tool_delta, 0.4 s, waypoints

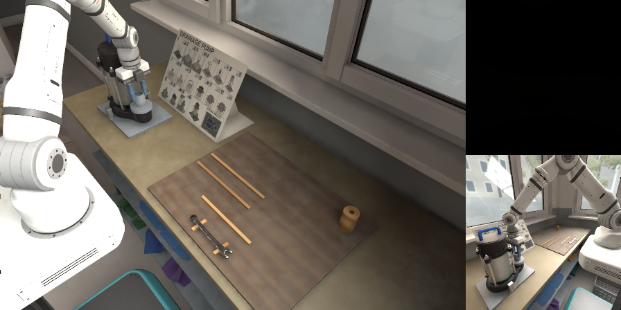R -358 679 1062, 0 100 1, 69 -1 72, 39. Base. Camera 809, 0 68 73, 100 1 0

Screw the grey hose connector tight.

R499499499500501588515 B500500500
